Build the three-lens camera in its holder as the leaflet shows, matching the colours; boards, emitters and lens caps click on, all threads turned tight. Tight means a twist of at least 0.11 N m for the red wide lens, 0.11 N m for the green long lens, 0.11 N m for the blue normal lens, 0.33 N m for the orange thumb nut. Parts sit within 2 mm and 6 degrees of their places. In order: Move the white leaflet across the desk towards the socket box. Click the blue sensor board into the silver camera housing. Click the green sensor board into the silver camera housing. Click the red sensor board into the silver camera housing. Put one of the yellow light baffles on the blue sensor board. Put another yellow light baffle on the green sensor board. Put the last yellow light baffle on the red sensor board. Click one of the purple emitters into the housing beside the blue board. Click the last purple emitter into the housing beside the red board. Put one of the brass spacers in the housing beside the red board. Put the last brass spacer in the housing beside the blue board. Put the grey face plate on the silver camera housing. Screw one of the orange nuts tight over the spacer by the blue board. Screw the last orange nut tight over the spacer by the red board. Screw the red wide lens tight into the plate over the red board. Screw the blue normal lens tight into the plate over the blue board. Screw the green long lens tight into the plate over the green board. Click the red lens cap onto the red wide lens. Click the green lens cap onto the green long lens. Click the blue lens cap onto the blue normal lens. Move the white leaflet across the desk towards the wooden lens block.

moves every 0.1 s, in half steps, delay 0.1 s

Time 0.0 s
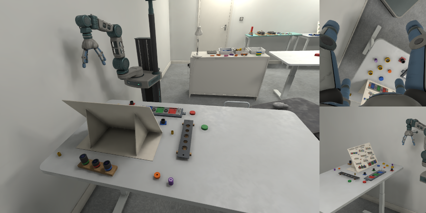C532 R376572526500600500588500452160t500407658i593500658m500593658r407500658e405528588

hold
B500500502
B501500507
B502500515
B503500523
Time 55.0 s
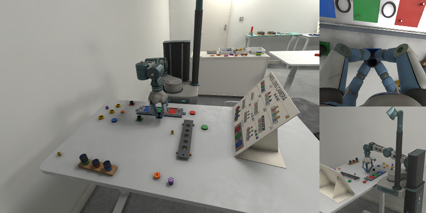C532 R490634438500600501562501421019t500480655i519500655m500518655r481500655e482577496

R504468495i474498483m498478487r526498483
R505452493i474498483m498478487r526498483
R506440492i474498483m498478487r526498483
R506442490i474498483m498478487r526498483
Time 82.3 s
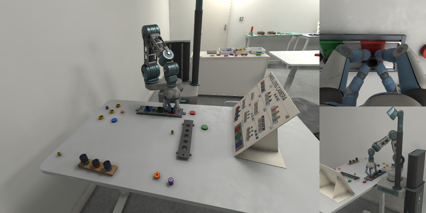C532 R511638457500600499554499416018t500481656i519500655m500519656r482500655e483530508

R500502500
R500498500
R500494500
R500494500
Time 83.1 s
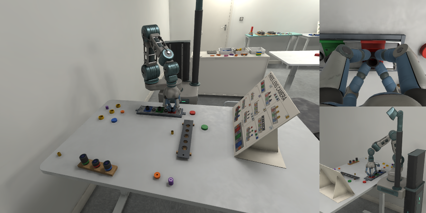C532 R511637457500600500554500416018t500481656i519500655m500519656r481500656e483530509

hold
R500502500t500510495i485500492m500485492r515500492
Rt500501500i501500500m500501500r501500500
Rt500498500i502500500m500502500r498500500
R500494500t500496500i504500500m500504500r496500500
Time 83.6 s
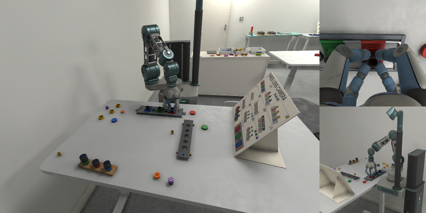C532 R511638457500600500554500416022t500480657i521500656m500521656r480500656e483530509

R500480500t500489500i511500500m500510500r489500500
R495466502t500488500i512500501m500511500r488500500
R472460510500498500500t500492501i508500502m500508501r491500501
R447460519i503500501
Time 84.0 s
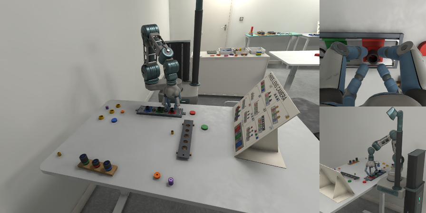C532 R510633458500600499554500416042t500469657i531500656m500530657r470500656e480529514

R423468529502496501500
R410476534502496501500
R403482535m500501500
R401486535500496500500
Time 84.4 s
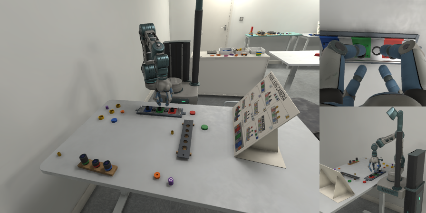C532 R495627463500600500556500417046t500467658i533500657m500532657r467500657e476528524

R401490535
R402494533501496503500
R402500533501496503500
R400504532
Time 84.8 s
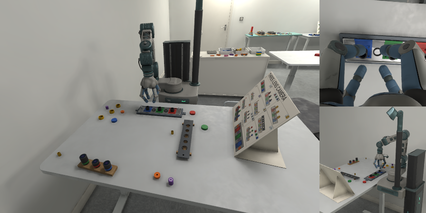C532 R474624470501600500559499419047t500467658i533500657m500533657r467500657e476528536

R400508532501498503500
R401512530501496503500
R400516527
R400516527499496502500
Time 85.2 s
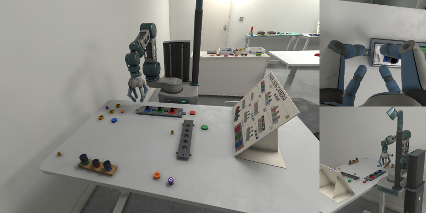C532 R453626477501600500561500421047t500467658i533500657m500533657r467500657e477528537

R399516529499496502500
R401516530501496503500e462510482
R407516526
R416514524499498502500
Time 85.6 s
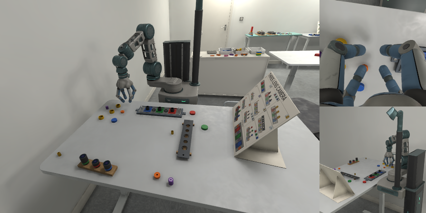C532 R432629483501600500563500422047t500467658i533500657m500533657r467500657e472529532

R430510516499498502500
R446508514
R464506509
R478504506499498502500
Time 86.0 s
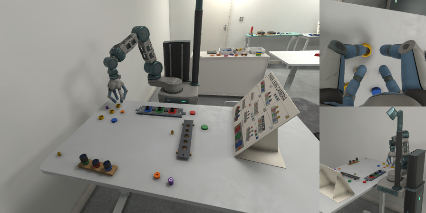C532 R416631488501600500564500423047t500467658i533500657m500533657r467500657e464531529

R490502502
R497500501
hold
hold
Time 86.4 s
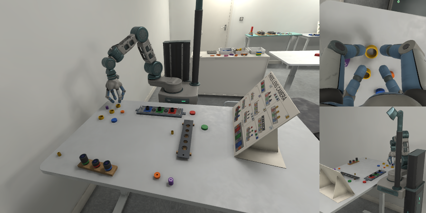C532 R413632489500600500565500424047t500467658i533500657m500533657r467500657e462532529

hold
R499516497
R495532496
R494542498
R498542499
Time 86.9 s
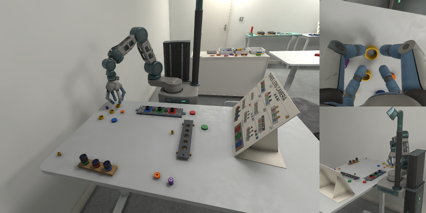C532 R413635488500600500565500424047t500467658i533500657m500533657r467500657e461533528

R501532498
R501520498
R500510500
hold
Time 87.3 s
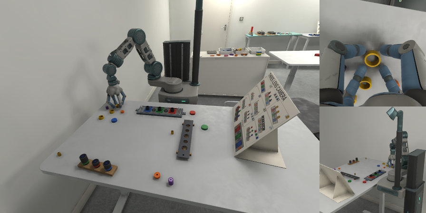C532 R413642488500600500565500424047t500467658i533500657m500533657r467500657e458534525

hold
Rt500506500i495500500m500495500r505500500
Rt500502500i498500500m500498500r501500500
Rt500506498i491500497m500491497r509500497
Rt500512495i483500493m500483493r517500493
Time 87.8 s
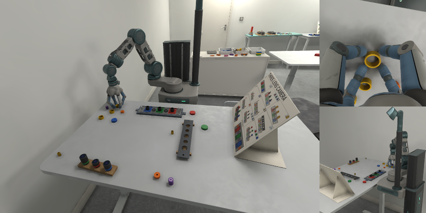C532 R413642488500600500565500424040t500471658i530500657m500531657r470500657e458534525

Rt500515493i478500490m500478490r522500490
Rt500497501i504500502m500504502r496500502
Rt500501500i496500499m500497499r504500499
Rt500507497i487500495m500488495r512500495
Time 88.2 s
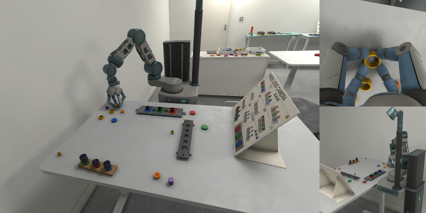C532 R413643488500600500565500424029t500476655i524500655m500524655r476500655e458534525

R500498500t500512495i482500491m500482492r518500491
R500484500
R505466498t500510496r517500492
R525458491
